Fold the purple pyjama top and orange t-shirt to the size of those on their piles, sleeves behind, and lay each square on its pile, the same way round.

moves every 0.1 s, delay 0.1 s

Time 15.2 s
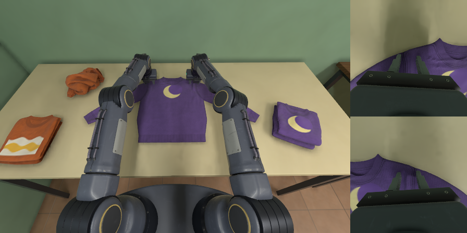C554 R529667437500592538600500500034e547600339 L460667437500592538600500501034e451596339 E500554

R496503498499500500490 L504504498500500500490
R497504498500500500493 L503504498499500500493
R496504498500500500490 L504504498499500500490
R497503498500500500493 L503504498500500500493
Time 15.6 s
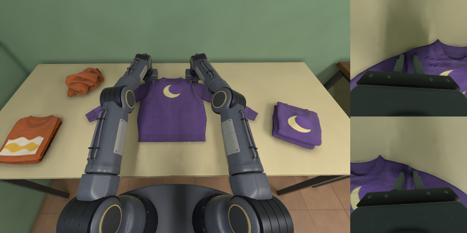C554 R528667437500592538600500499021e545601339 L462667438500592538600500501021e452597339 E500554

R497503498500500500490 L503504498500500500490
R497504498 L503504498
R496504498499499500496 L503504498499500500496
R496503498 L503504498
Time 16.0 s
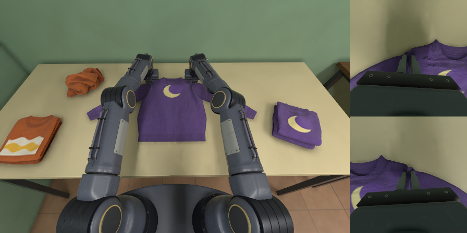C554 R527667437500593538600500500006e544602339 L463667438500592538600500501006e453597339 E500554

R496504498 L503504498
R496504497 L504504497
R496503497 L504504497
hold
